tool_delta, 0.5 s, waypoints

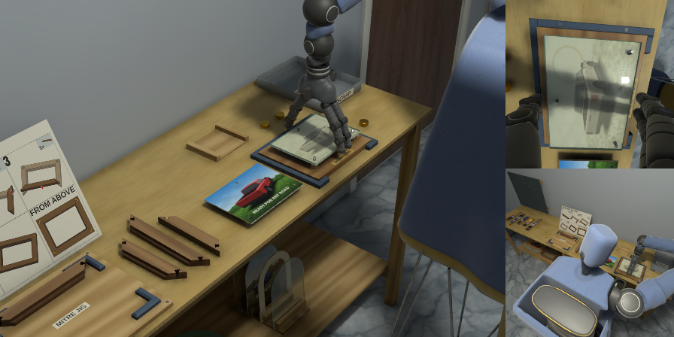R 175 1195 1931, 2 100 -2, 78 -2 -63, 152, tips 0 -93 177, 15 91 178, -15 91 178. Base. Camera 1253, 0 56 83, 100 0 0

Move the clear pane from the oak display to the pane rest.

R500501506500500500499t500505500i500495500m500495500 B500500500
